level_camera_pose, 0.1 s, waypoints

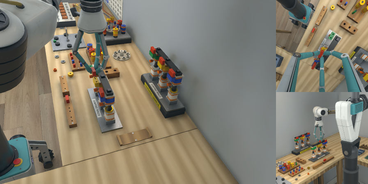R -114 436 616, -1 100 -1, 93 1 37, 13, tips 0 -14 200, 9 6 199, -11 6 199. Base. Camera 630, 5 65 76, 100 -8 0
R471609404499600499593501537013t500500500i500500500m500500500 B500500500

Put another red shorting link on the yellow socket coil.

R473611404498600499593502537000t500505498i498496499m501496499
